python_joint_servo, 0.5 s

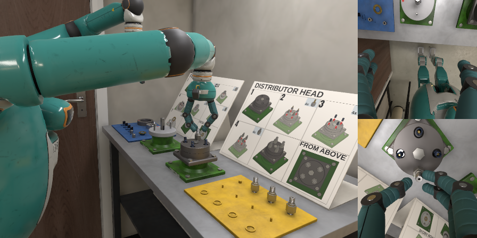R joints 105 30 -79 58 100 -90 -87, 570 -43 133, 0 2 -100, -72 69 1, 15, tips 0 -17 145, 12 16 146, -12 15 146. L joints 109 64 -67 99 -68 104 -27, 432 173 276, 0 0 -100, 0 -100 0, 126, tips 0 75 145, 12 -74 147, -12 -74 147. Torso joints 478. Base. Camera 109 -726 355, 48 85 -23, 87 -49 2
right.servo_j([1.829, 0.529, -1.375, 1.011, 1.744, -1.573, -1.517])
right.gripper.move(0.015)
right.move_thumb(0.000, -0.017, 0.145)
right.move_index(0.012, 0.016, 0.146)
right.move_middle(-0.012, 0.015, 0.146)
left.servo_j([1.907, 1.118, -1.163, 1.732, -1.190, 1.816, -0.466])
left.gripper.move(0.126)
left.move_thumb(0.000, 0.075, 0.145)
left.move_index(0.012, -0.074, 0.147)
left.move_middle(-0.012, -0.074, 0.147)
torso.move(0.478)
base.move(0.000, 0.000, 0.000)

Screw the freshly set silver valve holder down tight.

right.servo_j([1.805, 0.534, -1.328, 1.052, 1.699, -1.592, -2.578])
right.move_thumb(0.000, -0.016, 0.145)
